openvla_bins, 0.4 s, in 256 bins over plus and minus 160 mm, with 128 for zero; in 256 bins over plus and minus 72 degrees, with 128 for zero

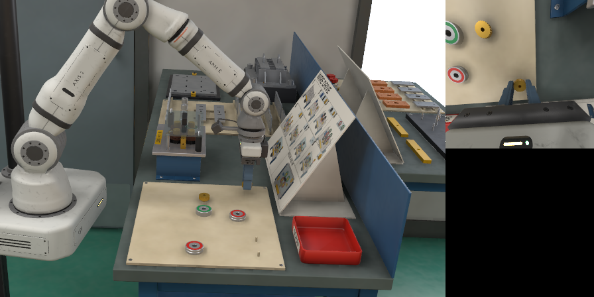R 63 87 1516, -6 93 37, -3 -38 93, 25. Base. Camera 685, 6 -92 -38

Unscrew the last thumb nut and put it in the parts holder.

128 138 132 128 128 128 0 128 128 128
